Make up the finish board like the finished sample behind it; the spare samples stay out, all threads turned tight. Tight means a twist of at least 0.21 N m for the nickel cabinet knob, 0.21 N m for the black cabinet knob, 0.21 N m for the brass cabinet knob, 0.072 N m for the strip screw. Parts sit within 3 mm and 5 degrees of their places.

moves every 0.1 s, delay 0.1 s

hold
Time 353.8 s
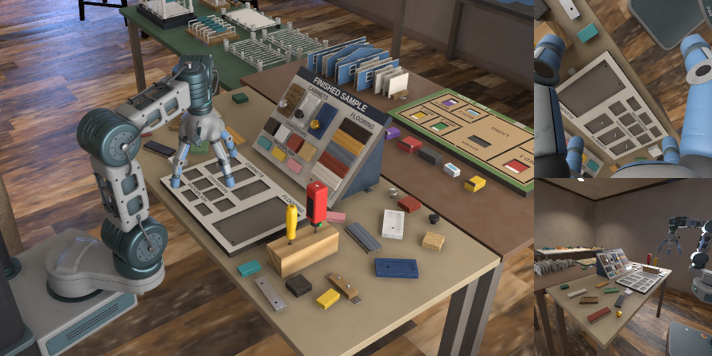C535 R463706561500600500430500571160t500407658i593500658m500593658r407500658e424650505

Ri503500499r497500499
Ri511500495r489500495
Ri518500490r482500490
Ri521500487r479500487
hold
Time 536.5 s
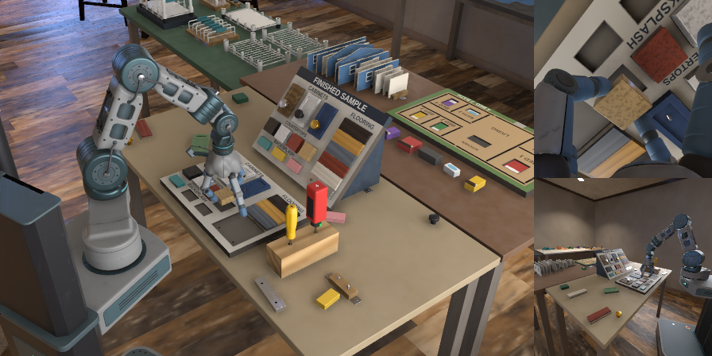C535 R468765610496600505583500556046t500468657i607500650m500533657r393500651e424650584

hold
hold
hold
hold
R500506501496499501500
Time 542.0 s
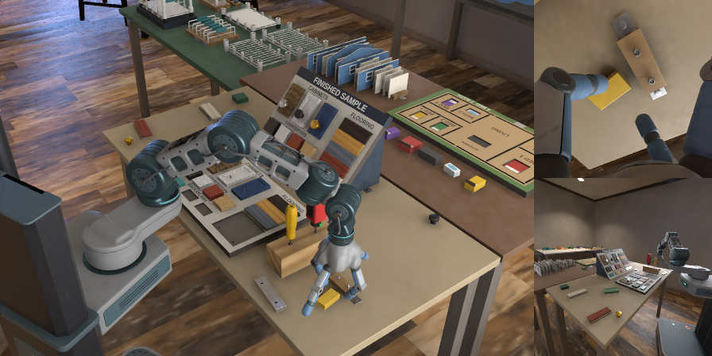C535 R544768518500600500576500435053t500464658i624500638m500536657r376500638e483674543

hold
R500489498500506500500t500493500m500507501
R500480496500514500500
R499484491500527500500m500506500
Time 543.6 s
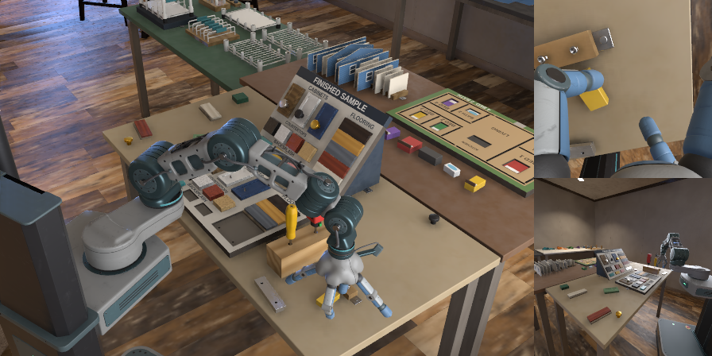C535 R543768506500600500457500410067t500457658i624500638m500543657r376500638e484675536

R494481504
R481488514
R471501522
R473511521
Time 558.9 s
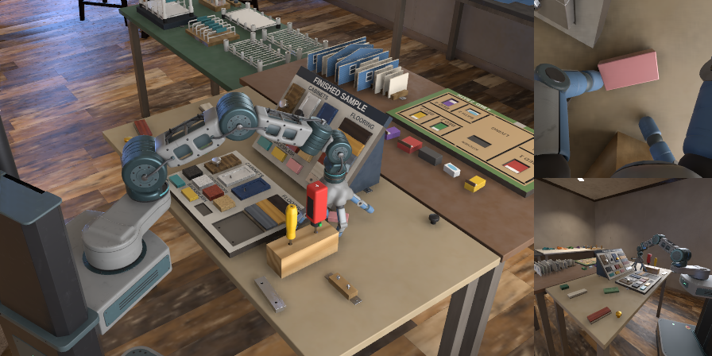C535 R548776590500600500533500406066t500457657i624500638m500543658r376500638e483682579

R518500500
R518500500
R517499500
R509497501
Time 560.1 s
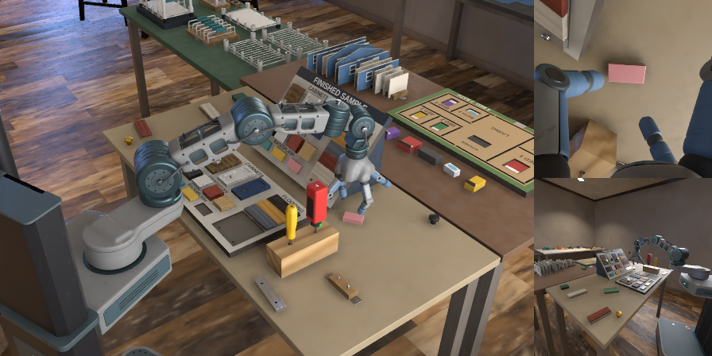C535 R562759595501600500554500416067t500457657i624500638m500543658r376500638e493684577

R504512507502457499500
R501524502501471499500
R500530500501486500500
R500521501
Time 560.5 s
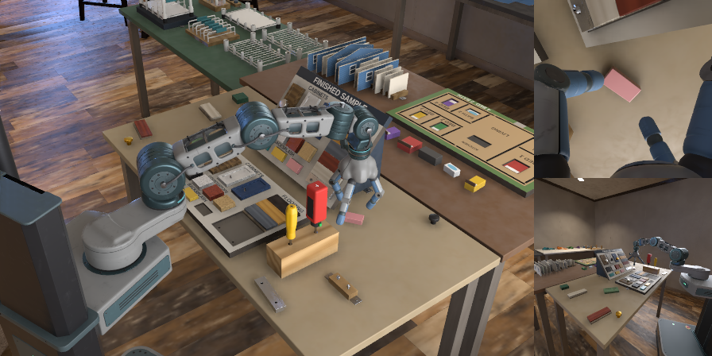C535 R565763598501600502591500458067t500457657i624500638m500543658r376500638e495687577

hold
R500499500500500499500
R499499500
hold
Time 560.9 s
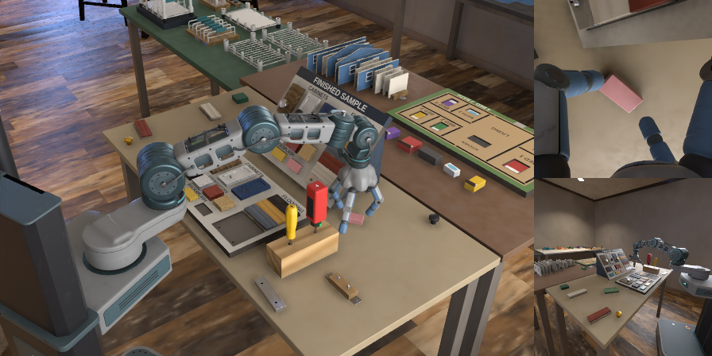C535 R565769598501600503593500462067t500457657i624500638m500543658r376500638e496689577

R500501499
R500506499500499500500
R500511499500498500500
R500513499500498500500
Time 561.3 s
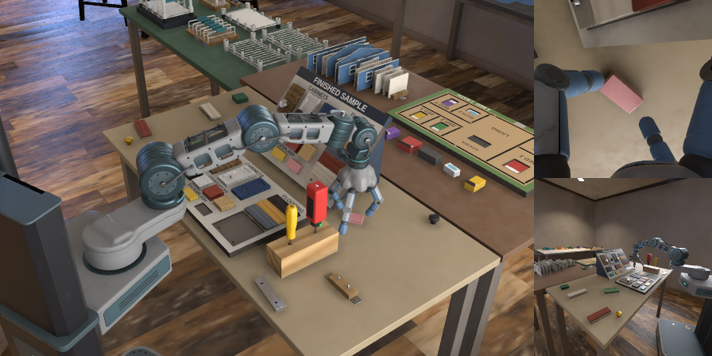C535 R564770598501600503593500463067t500457657i624500638m500543658r376500638e496689577

R500512499
R499510499
R500507500
hold
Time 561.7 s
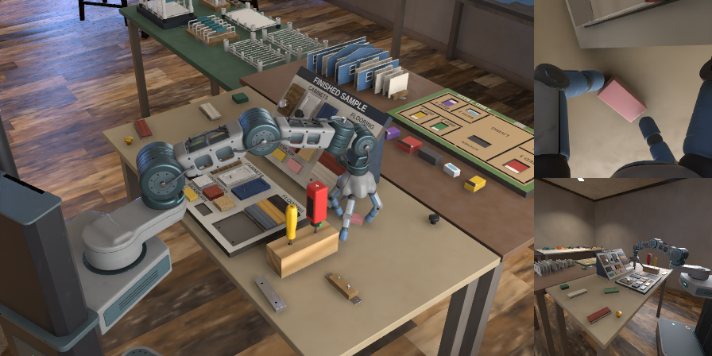C535 R564775597501600503593500464067t500457657i624500638m500543658r376500638e496691577

R500501500
hold
hold
Rt500505500m500494500
Rt500501500m500498499
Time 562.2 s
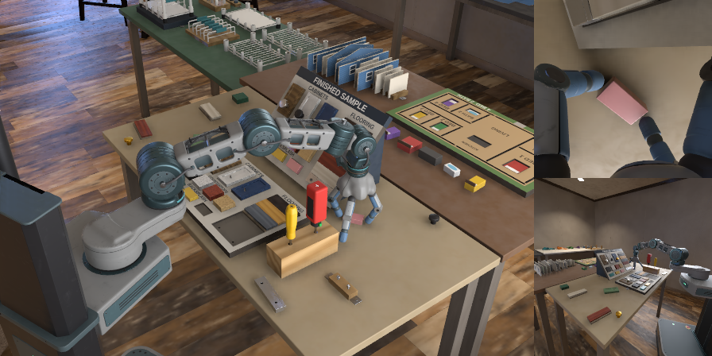C535 R565776597501600503593500464066t500457657i624500638m500543658r376500638e496692577

Rt500503499i498500502m500494498r504500504
Rt500504500i500500499m500495500r500500501
Rm500496501
Rt500503501m500497501
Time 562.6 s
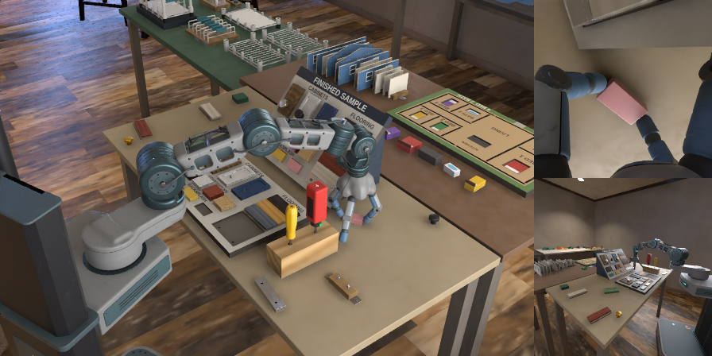C535 R564776597501600503593500464056t500462657i623500639m500537657r377500639e496692577

Rt500500499m500498499
Rt500502499i497500502m500495498r502500502
R500499500i495500504r505500504
R500494500t500504500i494500505m500494499r506500505
R500487500i493500505r505500504
R500477500500503500500t500504499i493500505r507500505e496493500
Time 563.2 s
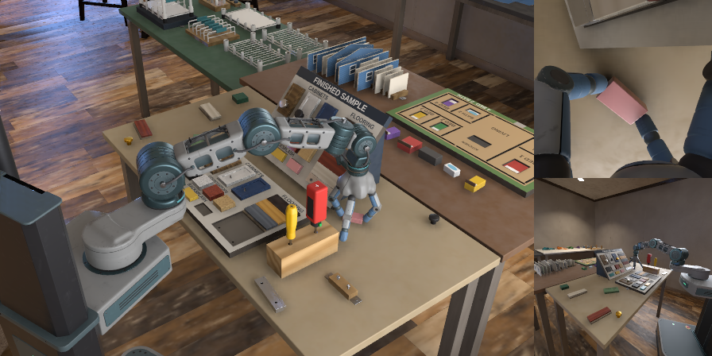C535 R564774597501600503593500464055t500462657i619500642m500536657r381500643e496691577

R499469500500507500500i494500505r507500505
R498471501500513500500
R497477500500517500500i496500503m500494498r505500503
R495483500500519500500
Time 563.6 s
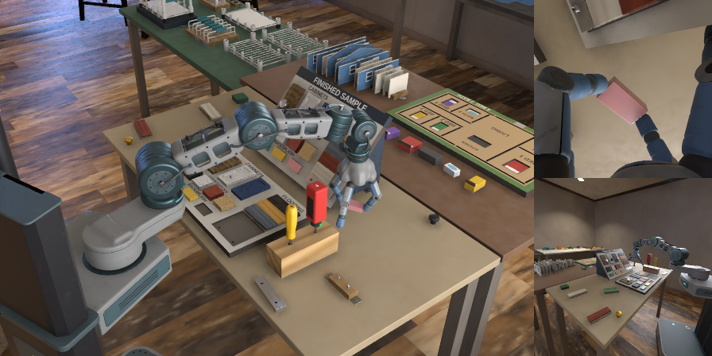C535 R564763597502600503588500452054t500463657i613500647m500536658r388500648e494687577

R492485501500519500500i499500501
R488488502500518501500i499500501r501500501
R485492501500518501500
R480495500500518500500i502500498
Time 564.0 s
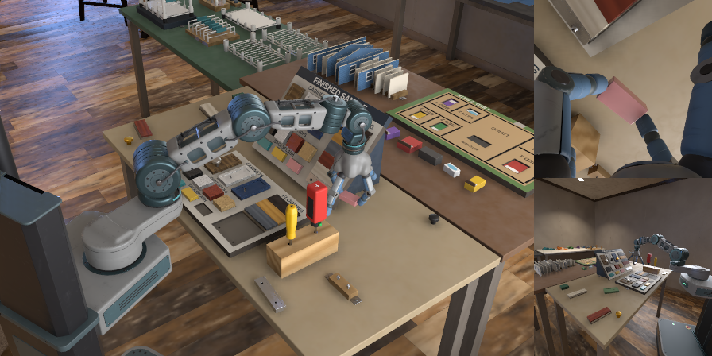C535 R560757598502600502571500430054t500463657i611500649m500536657r391500649e490682578

R473496500499516500500
R462497499499510500500i502500499
R452500499i498500501
R446501502e454475507
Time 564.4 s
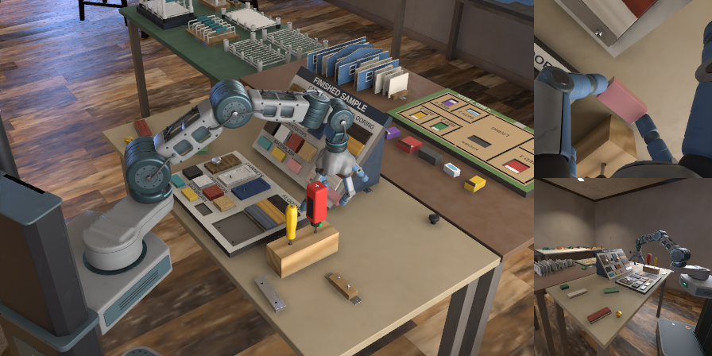C535 R547756597503600502556500417054t500463657i613500648m500536657r391500650e479673580

R445502505i499500500e454479507
R445503507i499500501
R446504508
R446504509
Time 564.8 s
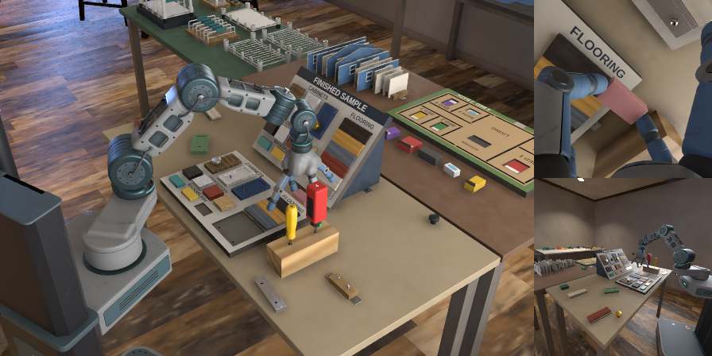C535 R523757599503600502556500417054t500463657i610500649m500536657r391500650e460663583

R446504509
R446504509i501500499
R446504509
R446504508
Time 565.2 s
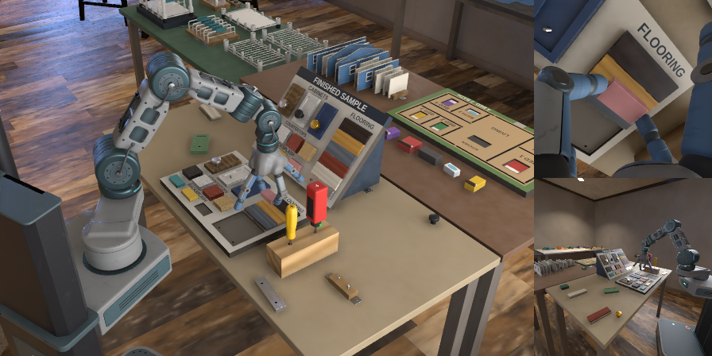C535 R500759603503600502556500417054t500463657i610500649m500536657r391500650e442656584

R446504508i499500500
R446504506
R446504505
R446504503
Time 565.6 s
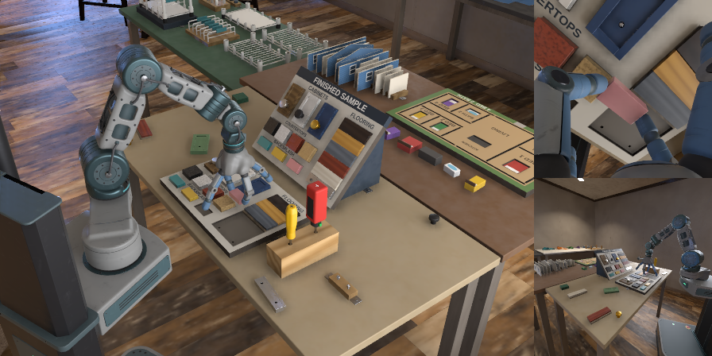C535 R477761606503600501556500417054t500463657i609500649m500536657r391500650e425651583

R447505502
R455508501
R465510500
R481508500
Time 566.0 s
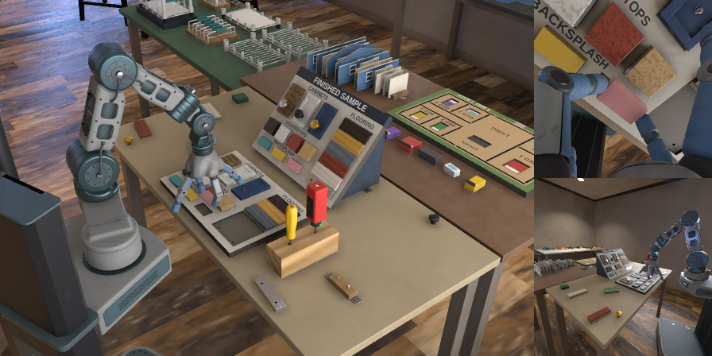C535 R456764607503600501556499417054t500463657i609500649m500536657r391500650e411648581

R494503500
hold
R500499500
R500500500501500500500
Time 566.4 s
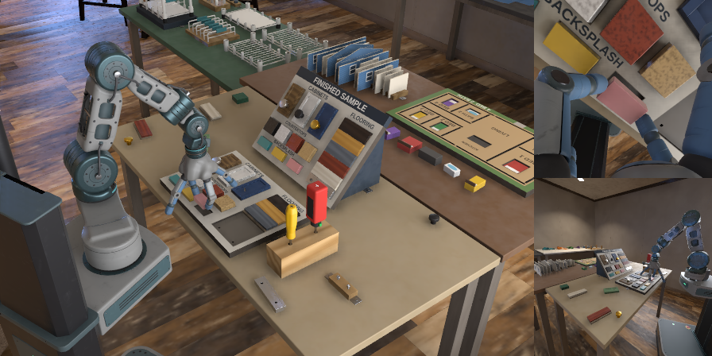C535 R453765607503600501556500417054t500463657i609500649m500536657r391500650e409647581

R500507499505499498500
R501514497508499496500
R500513497506500497500
R500508498503500498500
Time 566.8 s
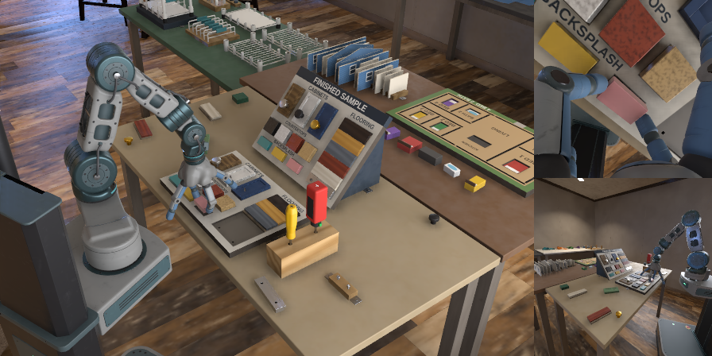C535 R453769606506599509557504418054t500463657i609500649m500536657r391500650e410647580

R500504498
R499502497499500500500
R500501498496500502500e501504504
R501502501493500503500
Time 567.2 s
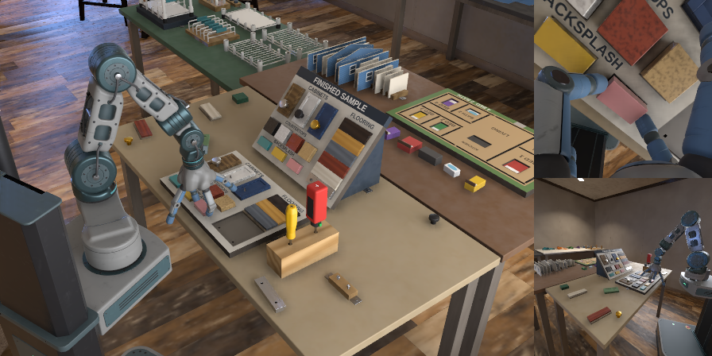C535 R453771605507599509557504418054t500463657i609500649m500536657r391500650e411648580

R501502501495500502500
R500501501498500501500
hold
hold
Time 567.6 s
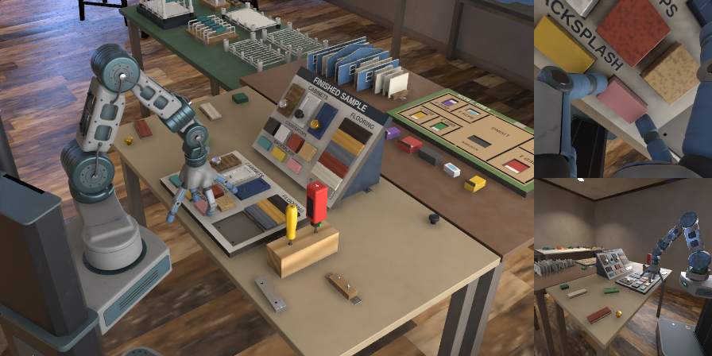C535 R453771606504600503557500418054t500462657i609500649m500536657r391500650e412649582

Rt500503500m500496499
Rt500501500m500499500
Rt500499500m500501500
R500501499t500497500m500503500
Rm500502500
hold
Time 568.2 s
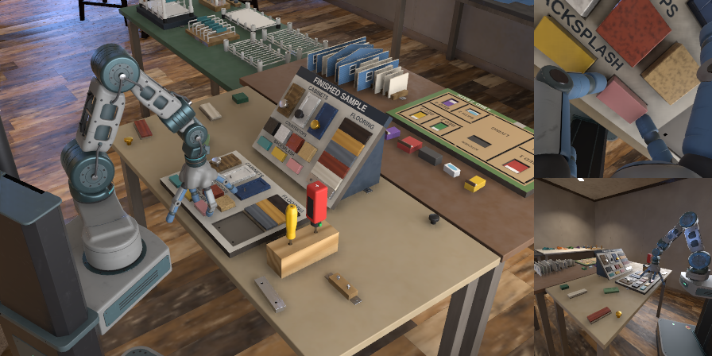C535 R453771606504600503557500418057t500461657i609500649m500537657r391500650e412649582

Rm500502500
hold
R500499500
R500494500
R500488500i503500498m500502501r497500498
R500482500i509500494r491500494
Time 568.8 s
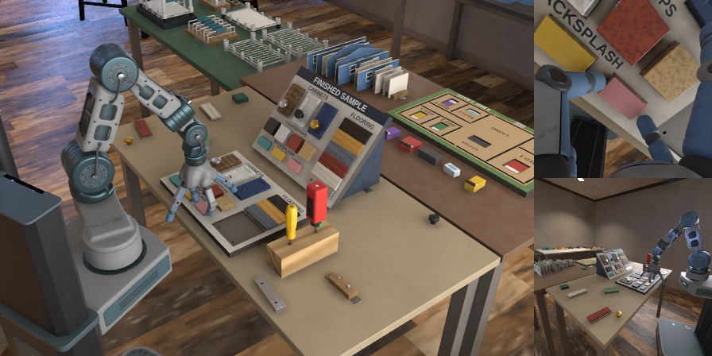C535 R453770605504600503557500418060t500460657i609500649m500539657r391500650e411649581

R501479501i510500493r488500491
R501485501i509500493r489500492
Ri507500494r493500494
Ri505500495r496500496
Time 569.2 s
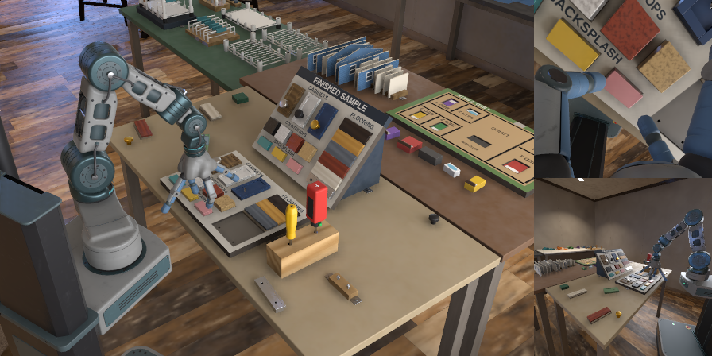C535 R453763606504600503557500418061t500460657i619500642m500540658r380500641e406647579

Ri504500497
Rm500501500
Rt500492503i497500503m500508502r503500503
Rt500475505i486500511m500525505r513500510
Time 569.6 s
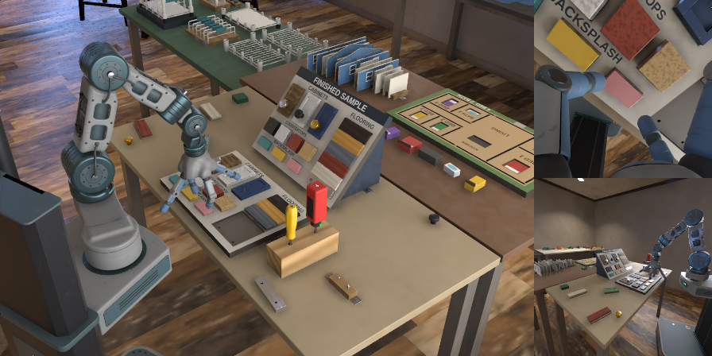C535 R453763606504600503557500418062t500460657i624500638m500541658r377500639e406647579

Rt500461503i476500516m500540503r523500516
Rt500460498i474500515m500541498r526500515
Rt500472496i481500510m500533495r519500510
Rt500484496r511500505
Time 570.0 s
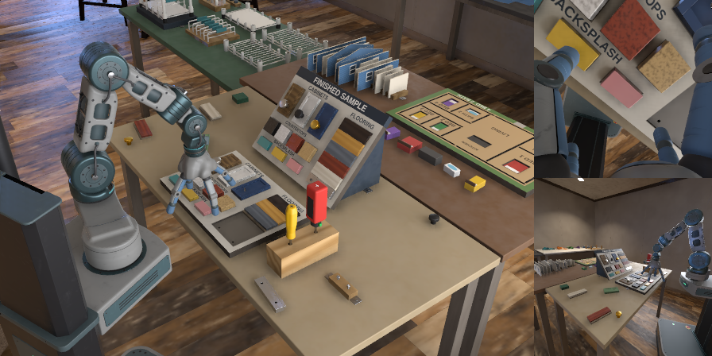C535 R453763606504600503557500418143t500417660i600500654m500580661r399500654e406647579

hold
hold
R500494499t500505500i493500501m500495500r507500501
R499486499t500511500i487500501m500488500r512500500
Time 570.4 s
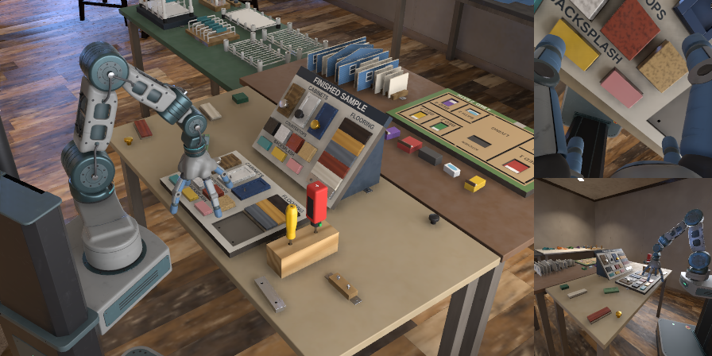C535 R453763606504600503557500418160t500407658i594500657m500593658r406500657e406647579

R498474496499501501500t500511500i488500500r511500500
R496465493t500510499i489500499m500490499r510500499
R492458487499502502500t500510499i490500499m500490499r510500499
R489456482498503503500t500511500i489500500m500489500r511500500
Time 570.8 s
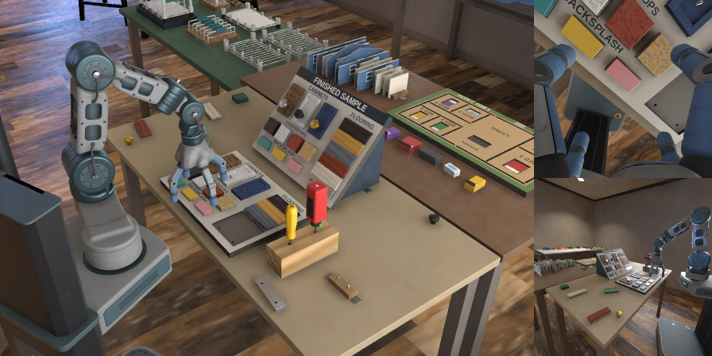C535 R451751603503600502556500417140t500421658i580500658m500580658r420500658e399644575

R490462483498503502500t500512500i488500500m500488500r512500500
R492471487498502502500t500512500i487500500m500488500r512500500
R495484492t500512500i488500500m500488500r512500500
Rt500512500i488500500m500488500r512500500
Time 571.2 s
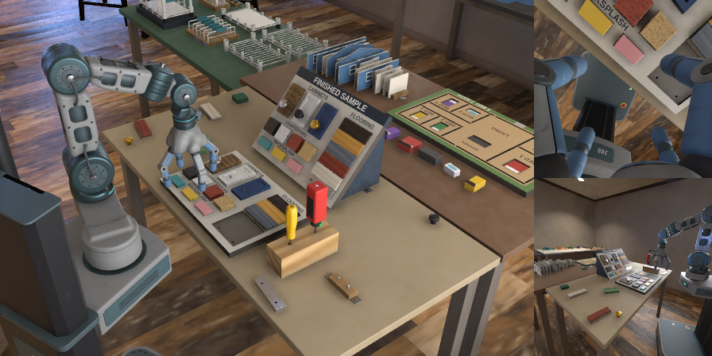C535 R447736597501600500553500415111t500436657i566500657m500566658r433500658e388643568

Rt500512500i488500500m500488500r512500500
Rt500512500i488500500m500488500r512500500
Rt500512500i488500500m500488500r512500500
Rt500512500i488500500m500488500r512500500 B501500499
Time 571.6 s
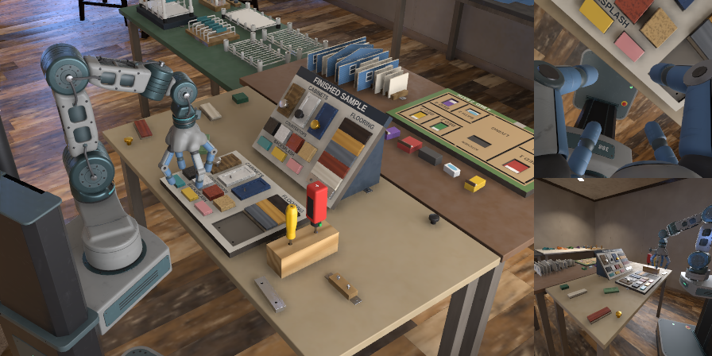C535 R447736596500600500553500415083t500451658i552500658m500553658r447500658e387643568

Rt500512500i488500500m500488500r512500500 B508500498
Rt500512500i488500500m500488500r513500500 B519500497
Rt500505500i489500500m500488500r512500500 B530500499
Rt500504500i495500500m500494500r506500500 B540501503
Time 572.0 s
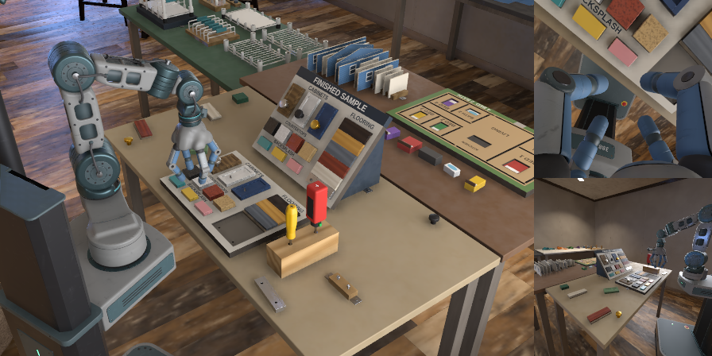C535 R452736600500600500551500414054t500465658i538500658m500539658r461500658e390643572

Rt500501500m500498500 B548501502
Rt500505498i495500498m500495498r505500498 B555501498
R501500501t500501500i497500500m500498500r502500500 B560501495
Rt500503500i495500499m500495499r505500499 B563501493
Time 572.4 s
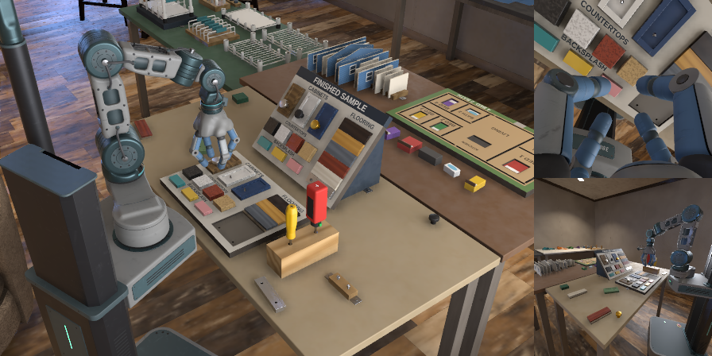C535 R466736618500600500549500413045t500469657i533500657m500533657r467500657e403643589

Rt500505498i492500497m500491497r508500497 B564501492
Rt500499500i501500500m500501500r500500501 B563501491
Rm500503501r498500501 B560501490
Rm500505502 B555501490
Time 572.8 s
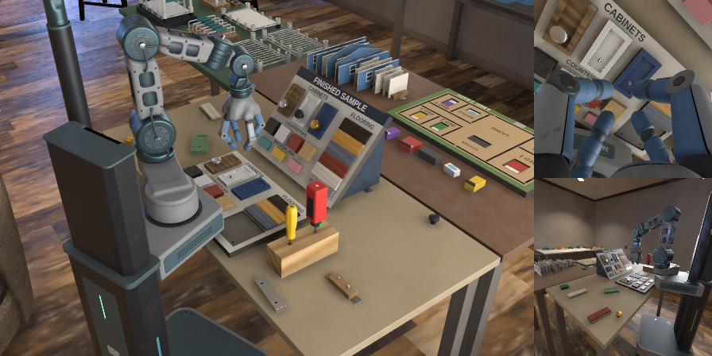C535 R485736640500600500547500412039t500471656i529500656m500528656r471500656e421643612

Ri502500501 B549501490
B540501491
Rr499500500 B530501492
B520501494
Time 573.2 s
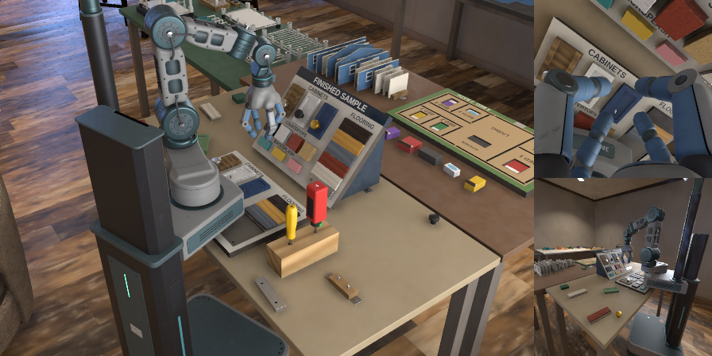C535 R499736655500600500545500411045t500468657i532500657m500532657r469500657e435643630

B509501496
hold
hold
hold
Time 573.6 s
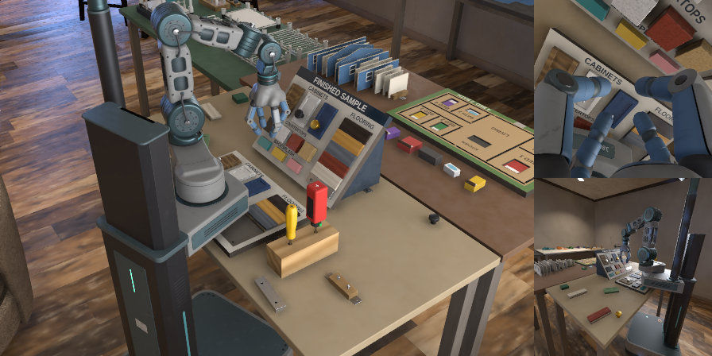C535 R502736657500600500544500410045t500468657i532500657m500532657r468500657e439643635

hold
R512503487 B500500500
R526506473500499500500
R538509462
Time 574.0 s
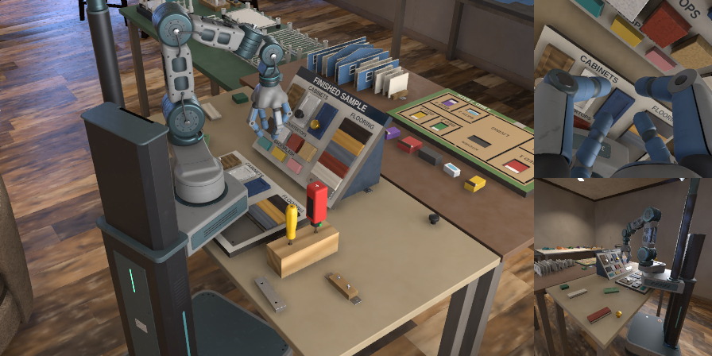C535 R505737653500600500544500410045t500468657i532500657m500532657r468500657e440643635

R543510456500499500500
R545511452500498500500
R546511451
R546512452499498499500
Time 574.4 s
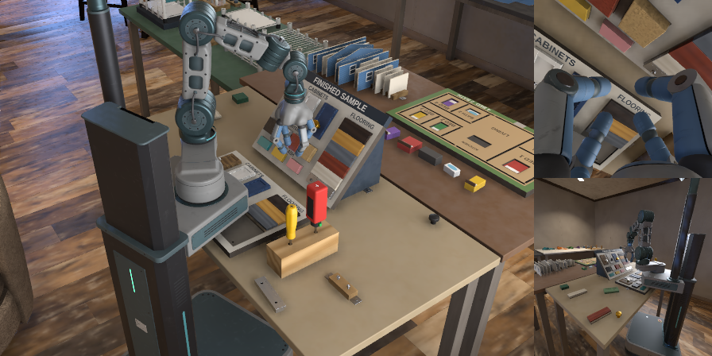C535 R523741635499600500547501411045t500468657i532500657m500532657r468500657e457643637

R546511453499498499500
R548511455500498500500
R551512458500498500500
R555512464500498499500
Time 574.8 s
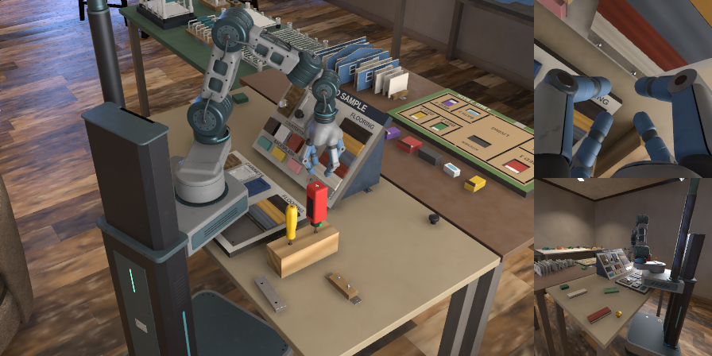C535 R544746615499600500549501413045t500468657i532500657m500532657r468500657e480646632

R558512470499498499500e554521481
R561512477499497499500
R563512483
R565511487500498499500
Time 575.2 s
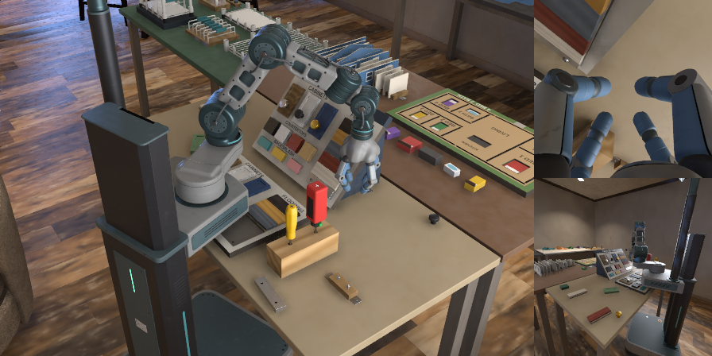C535 R569751603499600500552500415045t500468657i532500657m500532657r468500657e504655623

R566511490500498499500
R566511491500498498500
R566511491500498498500
R566512491500498499500
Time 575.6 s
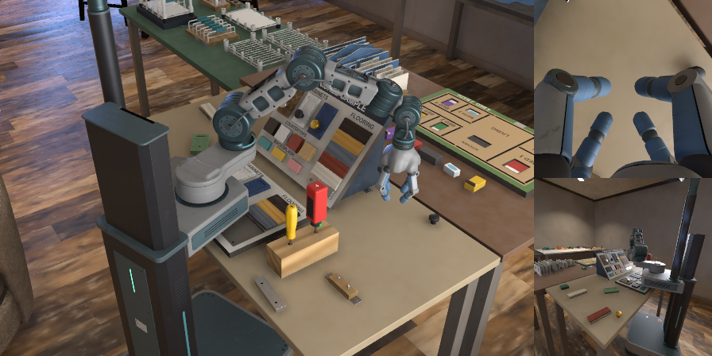C535 R597756597499600499554500416045t500468657i532500657m500532657r468500657e528667616

R563515492500498499500
R550520494
R534522497
R517515501
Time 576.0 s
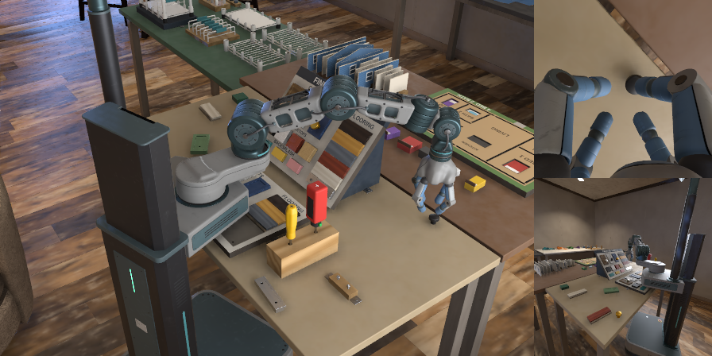C535 R620763593498600499556500417045t500468657i532500657m500532657r468500657e549684607

hold
hold
R500499501
R501501500
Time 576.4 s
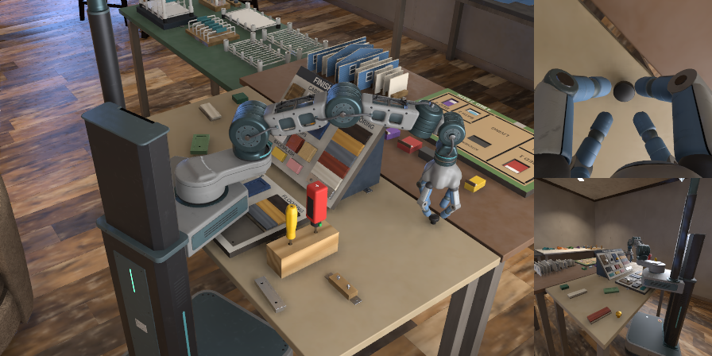C535 R623766594500600499556500417045t500468657i532500657m500532657r468500657e553688605

R501506500
R501513501501500499500
R500516500
R500515500e500509501
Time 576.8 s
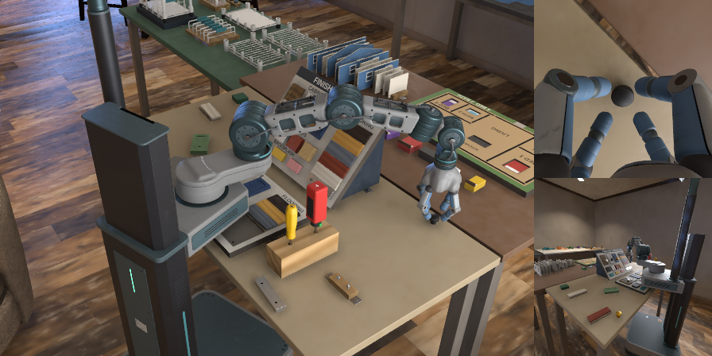C535 R623770594500600500556500417045t500468657i532500657m500532657r468500657e553690605

R500511500
R500508501
R500504499
hold
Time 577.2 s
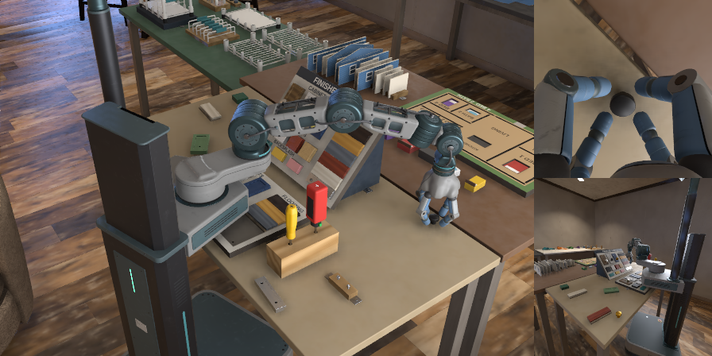C535 R623774594500600500556500417045t500468657i532500657m500532657r468500657e553692605

R500500500
hold
Rt500505500i495500500m500494500r506500500
Rt500511500i489500500m500488500r512500500
Rt500511500i489500500m500488500r512500500
Rt500503500i498500500m500498500r502500500
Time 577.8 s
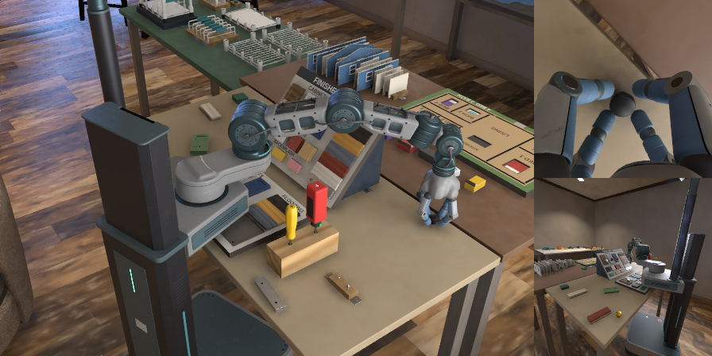C535 R623774593500600500556500417031t500475657i526500657m500525658r475500658e553693605

Rt500503498i495500497m500494497r506500497
Rt500506496i489500494m500488493r512500493
R500499500t500509496i486500494m500485493r515500493
R500495500
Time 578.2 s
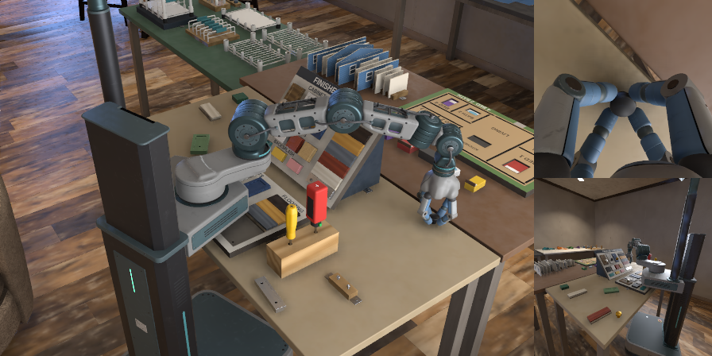C535 R623774593500600500556500417026t500477656i522500656m500522657r478500656e553693605

R499490501
R493481504
R485474508i488500494
R472473516t500508496i487500493m500486493r514500493
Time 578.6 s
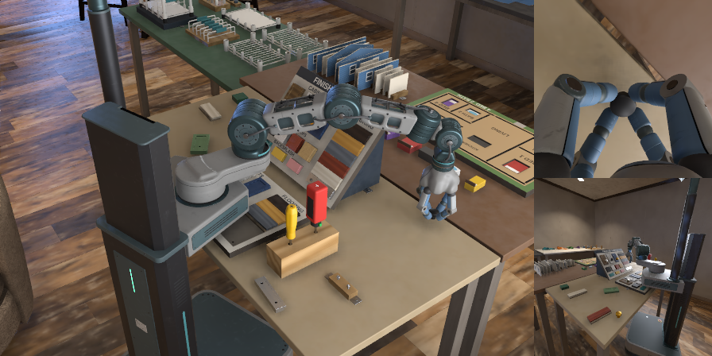C535 R621769594501600500556500417025t500478656i522500656m500522657r478500656e552690606

R462478521500501500500t500509495i485500492m500484492r516500492
R462484522t500511495i483500492m500482491r518500491
R469489517500501501500i483500492
R483495508m500481491
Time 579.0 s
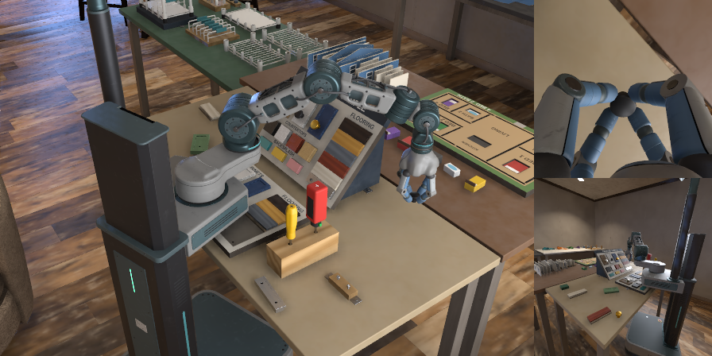C535 R607760603502600501556500417024t500478656i522500656m500522656r478500656e539676614

hold
R500500500t500508496i486500493m500485492r515500492
Rt500506497i489500495m500488494r512500494
hold
